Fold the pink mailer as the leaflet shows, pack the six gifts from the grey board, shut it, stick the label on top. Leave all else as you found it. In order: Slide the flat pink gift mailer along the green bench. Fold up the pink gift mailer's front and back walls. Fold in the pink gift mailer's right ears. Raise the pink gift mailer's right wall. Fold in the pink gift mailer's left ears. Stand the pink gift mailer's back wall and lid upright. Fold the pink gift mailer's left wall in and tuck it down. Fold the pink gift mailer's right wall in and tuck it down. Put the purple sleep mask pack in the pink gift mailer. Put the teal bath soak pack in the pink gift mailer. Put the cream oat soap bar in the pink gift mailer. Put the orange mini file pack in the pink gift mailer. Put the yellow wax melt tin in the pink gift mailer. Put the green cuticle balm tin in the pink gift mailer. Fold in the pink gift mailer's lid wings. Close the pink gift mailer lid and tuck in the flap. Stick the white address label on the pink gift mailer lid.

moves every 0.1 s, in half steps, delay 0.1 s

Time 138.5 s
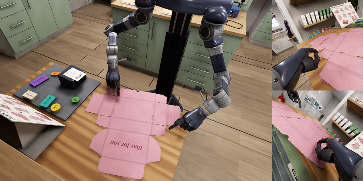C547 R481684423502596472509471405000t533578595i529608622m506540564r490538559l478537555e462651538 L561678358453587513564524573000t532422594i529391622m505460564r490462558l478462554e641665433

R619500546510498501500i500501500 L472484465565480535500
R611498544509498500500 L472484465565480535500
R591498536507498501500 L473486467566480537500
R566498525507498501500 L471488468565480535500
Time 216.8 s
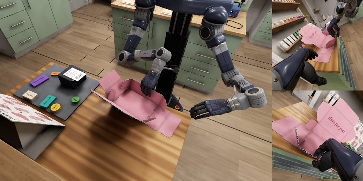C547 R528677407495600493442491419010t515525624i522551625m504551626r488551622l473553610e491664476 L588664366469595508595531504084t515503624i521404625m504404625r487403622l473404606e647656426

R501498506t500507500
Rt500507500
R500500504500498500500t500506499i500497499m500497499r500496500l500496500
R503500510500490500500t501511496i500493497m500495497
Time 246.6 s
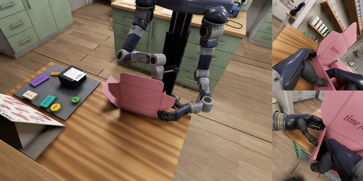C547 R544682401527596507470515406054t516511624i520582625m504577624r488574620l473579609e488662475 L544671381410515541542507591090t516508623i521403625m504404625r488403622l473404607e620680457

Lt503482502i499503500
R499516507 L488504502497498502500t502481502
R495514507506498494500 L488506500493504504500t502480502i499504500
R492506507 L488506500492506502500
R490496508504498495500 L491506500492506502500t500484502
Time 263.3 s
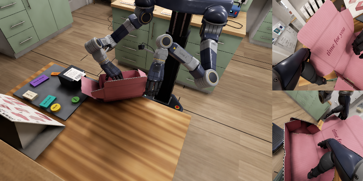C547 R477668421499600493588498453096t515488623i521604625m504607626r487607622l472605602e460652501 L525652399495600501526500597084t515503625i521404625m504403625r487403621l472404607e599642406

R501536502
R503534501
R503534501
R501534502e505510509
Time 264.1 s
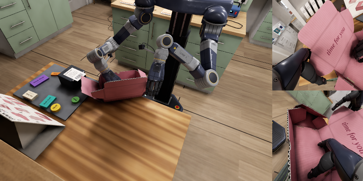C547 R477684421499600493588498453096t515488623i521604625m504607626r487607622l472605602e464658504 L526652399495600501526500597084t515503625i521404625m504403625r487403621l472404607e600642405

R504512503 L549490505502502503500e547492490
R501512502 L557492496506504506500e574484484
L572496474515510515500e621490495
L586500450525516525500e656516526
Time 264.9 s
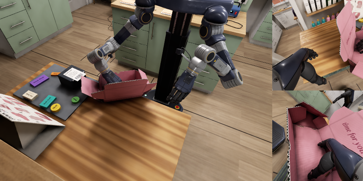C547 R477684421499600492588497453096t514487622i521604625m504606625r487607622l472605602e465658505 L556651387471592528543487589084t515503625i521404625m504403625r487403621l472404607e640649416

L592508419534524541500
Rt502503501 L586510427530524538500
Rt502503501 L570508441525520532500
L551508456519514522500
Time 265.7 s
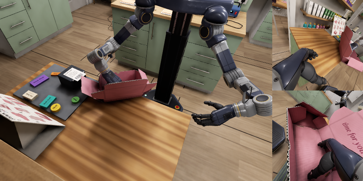C547 R477684421499600492588497453096t515486622i521604625m504606625r487607622l472605602e465658505 L583652364450556566571483568084t515503625i521404625m504403625r487403621l472404607e644649417

Rt502505501
hold
hold
L497500499
Rt502504501m500499501
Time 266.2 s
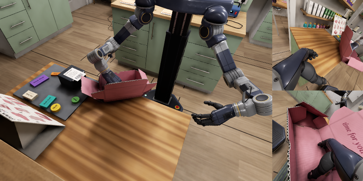C547 R477684421499600492588498453096t515488622i521604625m504607625r487607622l472605602e464658505 L583652364450557565571483569084t515503625i521404625m504403625r487403621l472404607e644649417

L498498501
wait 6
Rm500498502
hold
hold
hold
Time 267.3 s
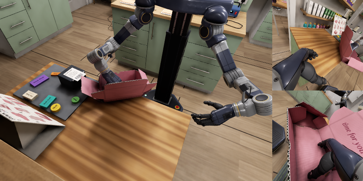C547 R477684421499600492588497453096t515488622i521604625m504607626r487607622l472605602e465658505 L583652364450557565571483569084t515503625i521404625m504403625r487403621l472404607e644649417

Rm500498501
hold
Rm499498500
hold
hold
hold
hold
Rm500498501
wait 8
R508512498500504500500t503504501
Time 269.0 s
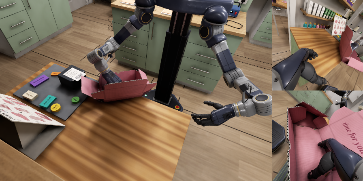C547 R477684421499600492588498453096t515488622i521604625m504607625r487607622l472605602e464658505 L583652364450557565571483569084t515503625i521404625m504403625r487403621l472404607e644649417

R515512494500510500500
R525510488503516501500
R533510482503518501500
R537510480503520501500m499504500
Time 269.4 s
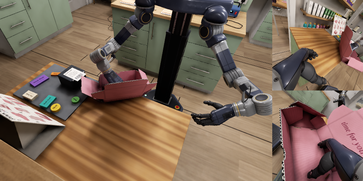C547 R480684419498600492584497446096t516489623i521604625m505601626r487607622l472605602e466660505 L583652364450557565571483569084t515503625i521404625m504403625r487403621l472404607e644649417

R539510480503522501500t501503500m498506500
R539510480502522499500m498507500
R540510482502520499500m499507500
R540510482502520499500m500505500
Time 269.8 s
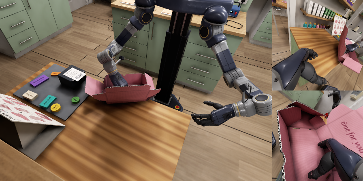C547 R487684415497600493575497434096t514489622i521604625m503606626r488607622l472605602e469662504 L583652364450557565571483569084t515503625i521404625m504403625r487403621l472404607e644649417

R539510480500522500500r500500499
R539510480500522500500t505502501m500503500e511508491
R542510481502520499500
R542510481502520499500t506502501
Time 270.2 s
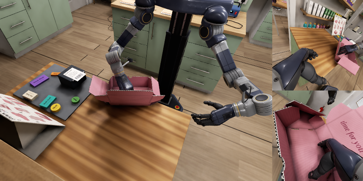C547 R495684410496600493564497423096t514489622i521604625m503607626r488606621l472605602e472664502 L583652364450557565571483569084t515503625i521404625m504403625r487403621l472404607e644649417

R542510481502522499500
R540510482502522499500
R540510482502520499500m501501500
R542510481502520499500t505503501r499502500
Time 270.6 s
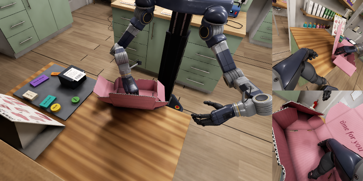C547 R503684406495600494551498414096t515489622i521604625m503607625r488606621l472605602e474665498 L583652364450557565571483569084t515503625i521404625m504403625r487403621l472404607e644649417

R540510482502520499500
R532510487502516499500t505503501r499503500
R523510492502512499500t505503501
R514510497m501501500
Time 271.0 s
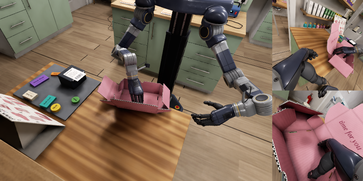C547 R510684402494600495540498408096t515489622i521604625m503607625r487606622l472605602e477666494 L583652364450557565571483569084t515503625i521404625m504403625r487403621l472404607e644649417

hold
Rm501500500
Rm501499500 L499500503
hold
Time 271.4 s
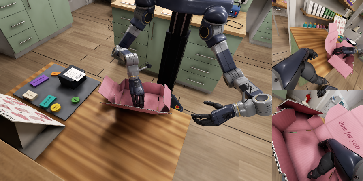C547 R511684402494600495538498408096t515489622i521604625m504608625r487607622l472605602e478666493 L583652364450557565571483569084t515503625i521404625m504403625r487403621l472404607e644649417

Rr500503499
hold
Rm501498500
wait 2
Rr500503499
Rm500498501
hold
Rm500497501
Rr500503498
hold
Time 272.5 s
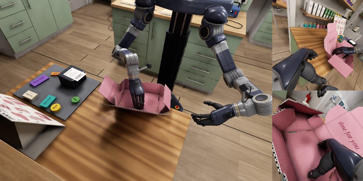C547 R511684402494600495538498408096t515489622i521604625m504607625r488608621l472605602e478666493 L583652364450557565571483569084t515503625i521404625m504403625r487403621l472404607e644649417

Rt505503500r500502499
hold
Rm500497501
Rt504502500
Rt503502500m500496501r500500501
hold
hold
hold
Rr499500500
Rm501496501
hold
Rt503503501
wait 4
Rr499500499
hold
hold
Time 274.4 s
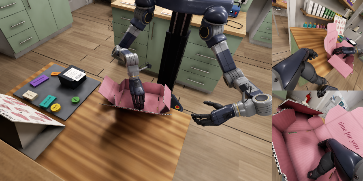C547 R511684401494600495538498408096t516489622i521604625m504606625r487607621l472605602e478666493 L583652364450557565571483569084t515503625i521404625m504403625r487403621l472404607e644649417

hold
Rm501496501r501500501
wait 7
Rr499500500
hold
hold
Rt502503500r500500499
hold
Rt502503501
hold
Rr500500501
hold
hold
Rm502497501
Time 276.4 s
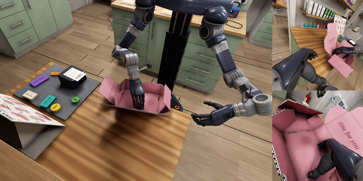C547 R511684401494600495538498407096t516489622i521604625m504606625r488607622l472605602e478666493 L583652364450557565571483569084t515503625i521404625m504403625r487403621l472404607e644649417

hold
hold
hold
Rr500501499
Rt501502500
Rm501497501
hold
hold
hold
Rr500499501
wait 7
Rm500496501
hold
hold
hold
hold
hold
Rm501496500
hold
hold
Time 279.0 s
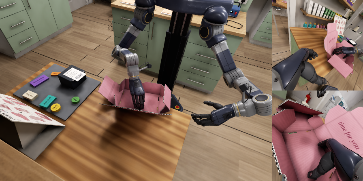C547 R511684401494600495538498408096t516489622i521604625m504606625r488606622l472605602e478666493 L583652364450557565571483569084t515503625i521404625m504403625r487403621l472404607e644649417

Rm501497501
hold
Rr500501499
hold
Rm501497501
hold
hold
hold
hold
Rm501498501
hold
hold
Rt501502500
hold
Rt501502501
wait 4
Rm501499501
hold
hold
Rt500502500
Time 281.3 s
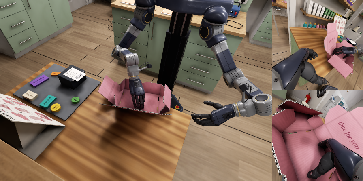C547 R511684401494600495538498407096t516490622i521604625m504606626r488607621l472605602e478666493 L583652364450557565571483569084t515503625i521404625m504403625r487403621l472404607e644649417

hold
Rm501499500
hold
Rm501499500
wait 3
L499508519496488505500e511528533
Rm501499501 L499516539490474510500e516562571
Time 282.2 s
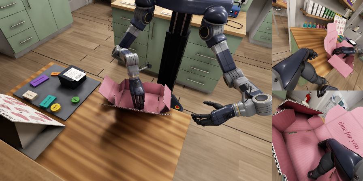C547 R511684401494600495538498407096t516490622i521604625m504606625r488607621l472605602e478666493 L583652364449557565570484570084t515503625i521404625m504403625r487403621l472404607e644649417

L500522557485464515500e506590609
L497528568483458519500e484598637
L495528569483456519500e454594644
L493522561485462518500e426576630
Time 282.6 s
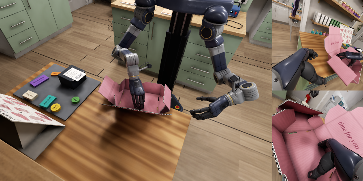C547 R511684402494600495538498407096t516490622i521604625m504606625r488607621l472605602e478666493 L582658376427555540548500588084t515503625i521404625m504403625r487403621l472404607e645667441

L493520554487468514500
L494522551487470514500
L493520550487468514500
L491520551487470514500
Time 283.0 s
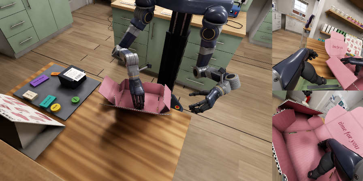C547 R511684402494600495538498407096t516490622i521604625m504606625r488607621l472605602e478666493 L580663386413549512522514597084t515503625i521404625m504403625r487403621l472404607e623681468

Rm501499500 L491522550489470513500e343470587
L491524550489470513500e366450588
L489526554489472513500e384432592
L476528557487470514500e398410600
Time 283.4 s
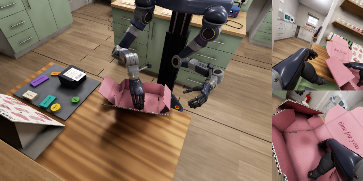C547 R511684402494600495538498407096t516490622i521604625m504607625r488607621l472605602e478666493 L579667396409539486495525597084t515503625i521404625m504403625r487403621l472404607e587675488

L462532560487468514500e417394606
L451528548491476509500e452410586
L445520528496488505500
L442514514
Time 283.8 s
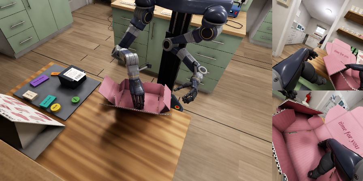C547 R511684402494600496538498407096t516490622i521604625m504607625r488607621l472605602e478666493 L570672406411530464474531591084t515503625i521404625m504403625r487403621l472404607e569654509

L441512510
L452508504
L466506496
Rm500498501 L482504487
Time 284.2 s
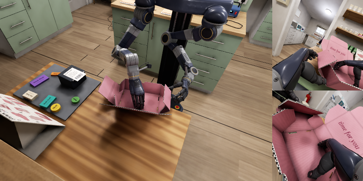C547 R511684402494600496538498407096t516490622i521604625m504607625r488607621l472605602e478666493 L558675407412529464473531591084t515503625i521404625m504403625r487403621l472404607e566646514

R503508501500502500500 L495502482500502500500
R504508500500504500500 L503498480500504500500
R506506499500506500500 L506498478500506500500
R508504498500510500500 L508500477500508500500
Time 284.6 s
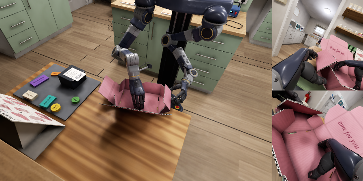C547 R511684401494600495536498407096t515490622i521604625m505606625r488607621l472605602e478666492 L556675403411529466475531592084t515503625i521404625m504403625r487403621l472404607e567649512

R509504495500512500500 L510500476500510500500
R510504494502512499500 L509500475500512500500e522542465
R511504496502514499500t503501500 L510500472500514500500
R511504496500516500500m500500501 L509498470500514500500
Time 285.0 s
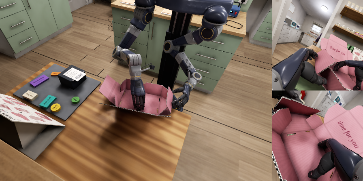C547 R513684400494600496528498404096t515491622i521604625m504606626r488607621l472605602e479666491 L558675398408529474483531594085t515503625i521404625m504403625r487403621l472404607e571658506

R513504495500514500500m500501500 L509500470500514500500
R510504494500514500500t502501501 L510500472500512500500
R509504495500512500500 L507498476500512500500
R507504496500510500500 L504498479500510500500
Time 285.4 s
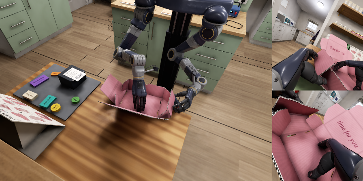C547 R515684399493600496517497402096t516490622i521604625m504606626r488607621l472605602e481666489 L559675392406530483493531595085t515503624i521404625m504403625r487403621l472404607e580668498

R508504498500510500500 L505498481498508501500t499499500
R506504499500508500500 L505500488498506501500
Rt502501500 L503500494
hold
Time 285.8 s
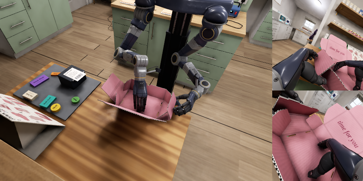C547 R516684398493600497512498401096t515491623i521604625m504606625r488607621l472605602e482666487 L560675388405529489498531595084t515503624i521404625m504403625r487403621l472404607e586673492

Lt499499500
hold
hold
hold
Lt500499500
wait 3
Rm500499499
Rt502501500
Rm500499500
hold
Rm500501501
hold
hold
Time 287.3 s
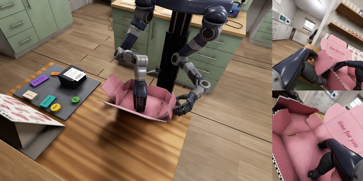C547 R516684398493600497512498401096t516491622i521604625m504606625r488607621l472605602e482666487 L560675388405529489498531595084t515502624i521404625m504403625r487403621l472404607e587674492

hold
hold
Lt500501500
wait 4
Lt500499500
hold
Rt503501500m499502499
hold
hold
Rm500499500
Rm501499501
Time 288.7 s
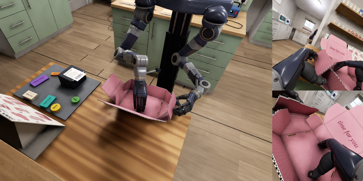C547 R516684398493600497512498401096t516491622i521604625m503608625r488607621l472605602e482666487 L560675388405529489498531595084t515503624i521404625m504403625r487403621l472404607e587674492

hold
Rt502501501
Rm501499500
hold
Rm500499500
hold
Rt502501500
Rm500499500
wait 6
Rm500499501
hold
hold
Lt499500500
hold
hold
hold
hold
Rm500498500
Lt500500501
hold
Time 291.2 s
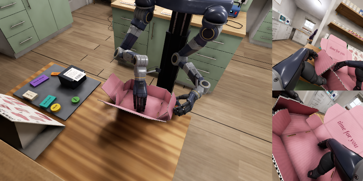C547 R516684398493600497512498401096t516491622i521604625m504606626r488607621l472605602e482666488 L560675388405529489498531595084t515503624i521404625m504403625r487403621l472404607e587674492

Rm500499500
Rt500514504i500494501m500494500r500493501l500496502 L502498503
Rt499519503i500488501m500488500r500487501l500491505 L504498507
Rt499518502m500488500r500487500 L507498512t500499500
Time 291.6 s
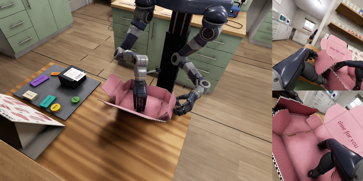C547 R516684398493600497512498401094t516492623i521600626m504603625r488603622l472602603e482666487 L560675389405529488498531595085t515503625i521404625m504403625r487403621l472404607e587673492

Rt499514501i500493499m500488500r500489500l500494503 L511496519t500499499
Rt500512500i500492499m500488500r500489500l501490503 L522494520t500500499
Rt501504501i500501500m500499500r500496500l501493502 L538492511
R501504502t501524500i500490501m500496500r500497500l500495501 L552492499500502500500
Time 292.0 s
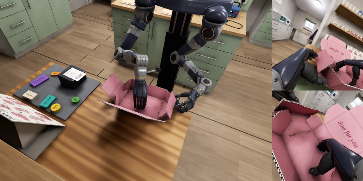C547 R516683398493600498512499401073t514500624i521590625m504586625r488587622l473590609e482666487 L564674392405529488498531595084t515502624i521404625m504403625r487403621l472404607e585672494

R503494505t503543494i500480499m500492499r500498500l500498500 L558490481500504500500e535524460
R506474510t504552488i500474497m500487498 L554492461500508500500
R508444518t500493500i500500499m500497500r500495500l500497500e485484485 L526494435500516500500
R511422528497504499500t498472505i500513501m500504501r500499500l500499500e483478477 L497492417500524500500
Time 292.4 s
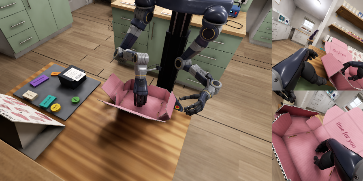C547 R516679400493600497512498401014t517544618i521568624m504577624r488585622l473587609e482665487 L575672386405530493503531595084t515503624i521404625m504403625r487403621l472404607e593677486

R509440525496506500500i500514501e490486487 L487496436500520500500
R505476513 L493500474
hold
L497498504500498500500
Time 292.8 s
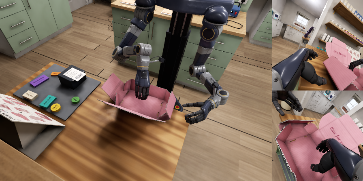C547 R518670403493600495509496400057t515511625i521583625m504583625r488584622l473586609e480663484 L574672375405529505514531594084t515503624i521404625m504403625r487403621l472404607e616681472

hold
hold
R506472519493506499500 L484500463500512500500
R511450540486516499500 L468498426500526500500
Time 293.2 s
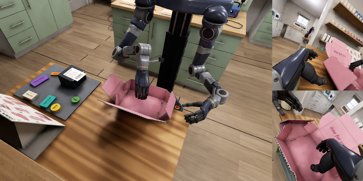C547 R518669404493600495508495400057t515511625i521583625m504583625r488584622l473586609e480663484 L573672374405529505514531594084t515503624i521404625m504403625r487403621l472404607e615681472

R512462559473530501500 L464498415500530500500
R512488571463542500500 L464498419500526500500
R510506568462544498500e561564599 L475494447500516500500
R506520556465538499500e576556613 L487492477
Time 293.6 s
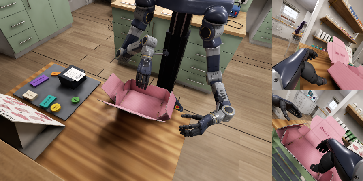C547 R520663416490596475484473405057t515511625i521583625m504583625r488584622l473586609e485670493 L566672357408530525534531589084t515503624i521404625m504403625r487403621l472404607e634673445

R502532536473528501500 L494496494498500501500
R500538512484518500500 L497498499
R498544492493508499500 L499500498500500500500
R493548483e474492515
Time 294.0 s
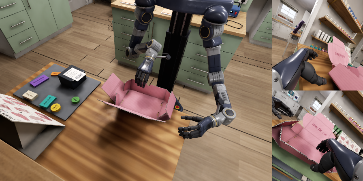C547 R520670420485591461467458416057t515511625i521583625m504583625r488584622l473586609e501679516 L565671355408529526535531588084t515503624i521404625m504403625r487403621l472404607e635671440

R489548481500500500500
R491544484
R494542490
R495540491
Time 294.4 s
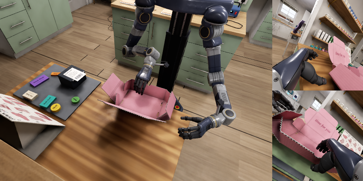C547 R519680416484591461467458416057t515511625i521583625m504583625r488584622l473586609e495677518 L565671355408529526535531588084t515503624i521404625m504403625r487403621l472404607e635671440

R496536493
R496534497
R497528499
R498522501
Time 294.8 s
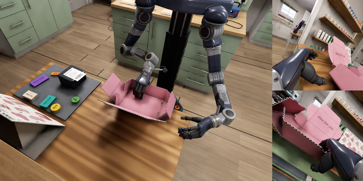C547 R518688414484590460467457416058t515511625i521583625m504584625r488584622l473586609e490676519 L565671355408529526535531588084t515503624i521404625m504403625r487403621l472404607e635671440

R497522499
hold
Rm500498502
Ri500499500m500498502
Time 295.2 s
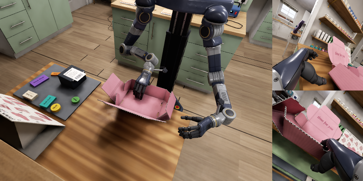C547 R518688414483589458467455417059t515511625i521584625m504585624r488584622l473586609e489675519 L565671355408529526535531588084t515503624i521404625m504403625r487403621l472404607e635671440

Rm500497503
Ri500498500
hold
Rm501497503 L497500499
R497520499
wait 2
L478506501490502499500
Ri500501500m500497503 L455512505478502498500
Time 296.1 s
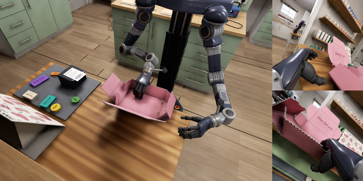C547 R518688414483589458467454417058t515511625i521583625m504584625r488584622l473586609e489675519 L564671355408530526535532588084t515503624i521404625m504403625r487403621l472404607e635671440

L434514509474504498500
L425514514477506499500
L434506516498510501500
L445496517521516500500e498486471
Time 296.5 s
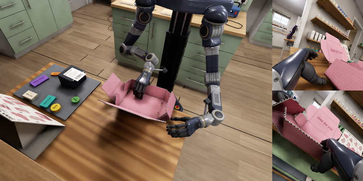C547 R518688414483589457467454417058t515511625i521584625m504584626r488584622l473586609e489675519 L550674358410534525539546580084t515503624i521404625m504403625r487403621l472404607e629672438

L453490515536522498500
R496520497510500497500m501497502 L456490515543526499500
R495518496517500493500t500500499 L459492516538526502500
R494512494524502489500m501497502 L463494516529520502500
